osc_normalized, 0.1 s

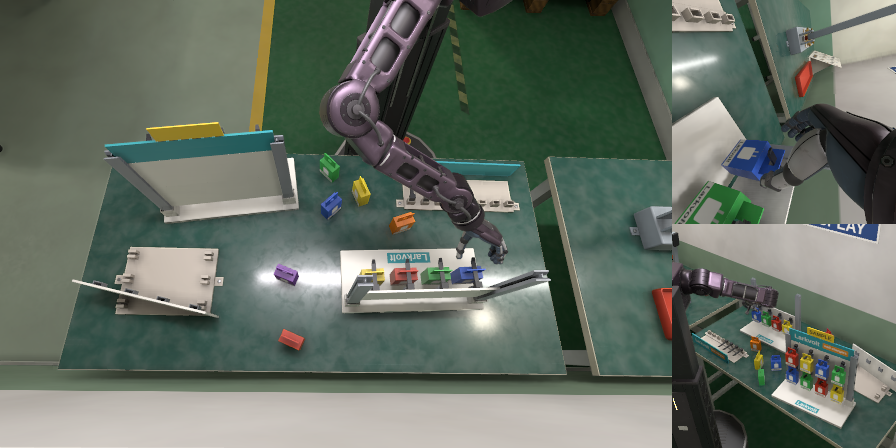R 485 -288 166, 44 -31 -84, 58 81 1, 63, tips 12 2 105, 17 77 105, 3 77 105, -10 77 102, -23 78 91. Base. Camera 434 -696 920, -25 24 -94, 60 80 4

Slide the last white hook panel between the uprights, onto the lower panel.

[0.000, 0.000, 0.000, 0.000, 0.000, 0.000, -0.63, 0.000, -0.018, 0.000, 0.007, 0.025, 0.000, 0.000, 0.013, 0.000, 0.000, -0.039, -0.006, 0.007, -0.005, 0.000, 0.000, 0.000, 0.000]
